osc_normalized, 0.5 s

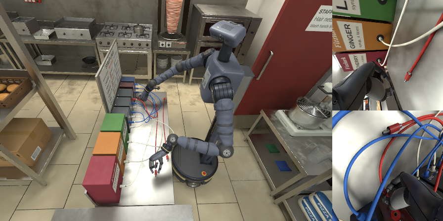R 638 -207 39, 74 -42 -53, -7 74 -67, 2, tips 15 34 124, 16 58 126, 7 45 63, -10 43 56, -22 42 51. L 402 508 72, -8 73 -68, -99 -11 0, 9, tips 16 -30 124, 15 -64 125, 6 -43 74, -10 -40 66, -22 -39 59. Base. Camera 366 924 1002, 1 -72 -70, -100 -7 6

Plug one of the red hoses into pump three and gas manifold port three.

[0.067, 0.014, -0.010, 0.000, 0.000, 0.000, 1.00, 0.000, 0.000, 0.000, 0.000, 0.000, 0.000, 0.000, 0.000, 0.000, 0.000, 0.000, 0.000, 0.000, 0.000, 0.000, 0.000, 0.000, 0.000, 0.000, 0.000, 0.000, 0.81, 0.000, 0.000, 0.000, 0.000, 0.000, 0.000, 0.000, 0.000, 0.000, 0.000, 0.000, 0.000, 0.000, 0.000, 0.000, 0.000, 0.000, 0.000]
